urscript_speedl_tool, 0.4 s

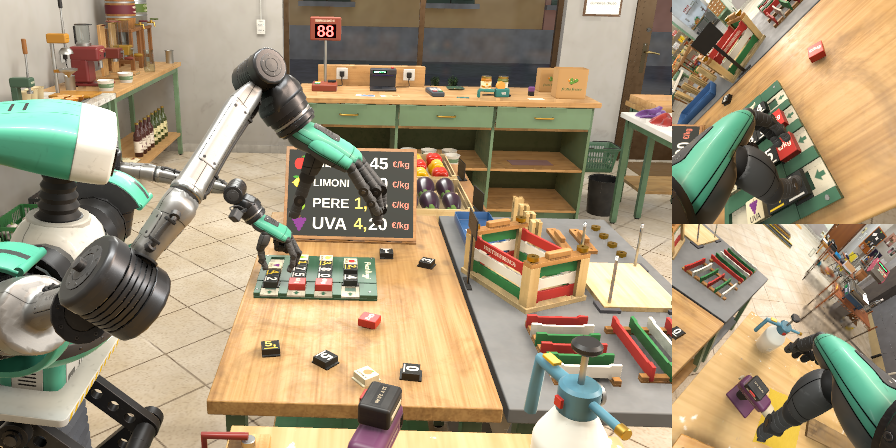R 4 312 895, 0 100 0, 100 0 -2, 96, tips 15 -12 123, 21 106 124, 4 106 125, -13 107 122, -28 104 102. L -140 693 1555, 0 100 2, -100 0 5, 48, tips 15 -16 124, 24 -79 125, 6 -79 125, -10 -41 61, -21 -39 56. Base. Camera 775, 1 35 94, 100 -2 0

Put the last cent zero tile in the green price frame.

speedl(in_tool([0.000, 0.000, 0.000, 0.00, 0.00, 0.00]), a=5) # right
rq_move(0) # right
set_thumb([0.000, 0.000, 0.000]) # right
set_index([0.000, 0.000, 0.000]) # right
set_middle([0.000, 0.000, 0.000]) # right
set_ring([0.000, 0.000, 0.000]) # right
set_little([0.000, 0.000, 0.000]) # right
speedl(in_tool([0.209, -0.187, -0.022, 0.01, 0.01, 0.06]), a=5) # left
rq_move(124) # left
set_thumb([0.000, 0.000, 0.000]) # left
set_index([0.000, 0.000, 0.000]) # left
set_middle([0.000, 0.000, 0.000]) # left
set_ring([0.000, 0.000, 0.004]) # left
set_little([-0.001, 0.000, 0.003]) # left
set_base([0.000, 0.000, 0.000])
